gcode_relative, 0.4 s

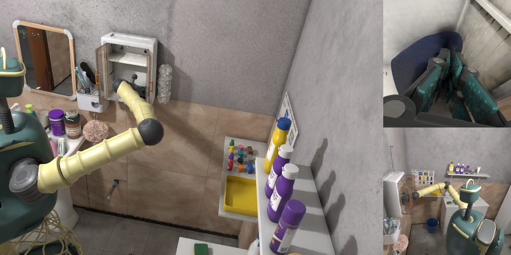R 798 180 1255, 85 26 -46, 29 -96 0, 6. Base. Camera 14 -1268 2110, 52 65 -55, 82 -57 11

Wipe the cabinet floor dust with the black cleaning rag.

G91 G1 X-12.5 Y27.4 Z0.0 A-0.1 B0.1 C9.0 S4.2
